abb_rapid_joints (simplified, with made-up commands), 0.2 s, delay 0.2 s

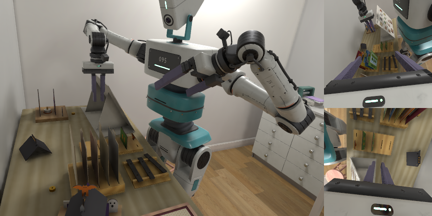R joints 118 50 -107 124 -72 81 -2, 362 -174 1040, 2 6 -100, 96 -28 0, 22. L joints 16 76 22 116 136 -94 121, 323 258 1204, 9 -79 -61, -96 9 -26, 128. Torso joints 403. Base. Camera 830 729 1398, -65 -67 -36, -74 67 10
T_ROB_R: MoveAbsJ [117.6,49.7,-106.6,124.3,-72.5,81.1,-2.4], v10, fine, tool0;
T_ROB_R: g_MoveTo 21.5;
T_ROB_L: MoveAbsJ [15.8,76.0,22.2,115.7,135.7,-93.8,121.2], v10, fine, tool0;
T_ROB_L: g_MoveTo 128.0;
Set_torso [402.8];
Set_base [0.0,0.0,0.0];

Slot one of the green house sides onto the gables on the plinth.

T_ROB_R: MoveAbsJ [111.2,34.7,-108.4,124.0,-79.3,71.8,11.6], v300, fine, tool0;
T_ROB_L: MoveAbsJ [15.9,76.0,22.2,115.7,135.8,-93.7,121.3], v10, fine, tool0;
Set_base [0.2,0.0,0.0];
